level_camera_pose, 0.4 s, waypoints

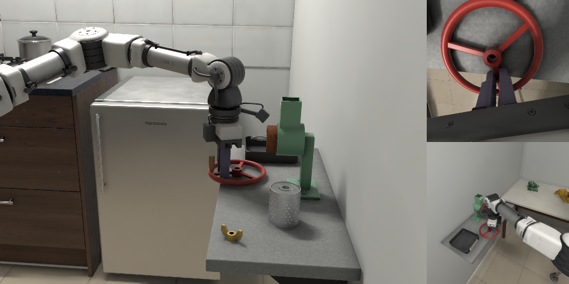R 27 405 967, 0 100 0, 25 0 -97, 7. Base. Camera 421, 0 33 94, 100 -1 0
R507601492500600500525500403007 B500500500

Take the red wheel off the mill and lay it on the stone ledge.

R507601492500600500525500403025
